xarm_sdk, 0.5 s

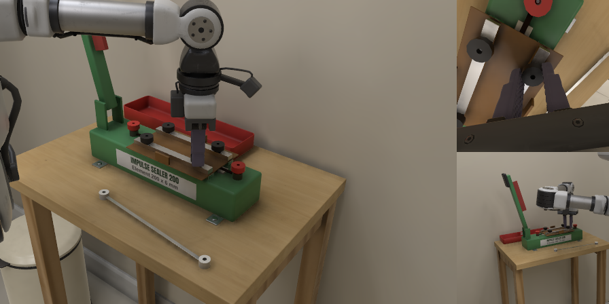R 668 -4 98, 0 0 -100, -84 -54 0, 23. Base. Camera 76 -327 487, 79 36 -49, 43 -90 5
arm.set_servo_cartesian([668.4, -4.0, 98.0, 179.9, 0.2, -57.6])
arm.set_gripper_position(177)
base.move(0.0, 0.0, 0.0)

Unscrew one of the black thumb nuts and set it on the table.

arm.set_servo_cartesian([668.6, -4.5, 101.4, 180.1, 0.0, -7.4])
arm.set_gripper_position(4)
base.move(0.1, 0.2, 0.0)
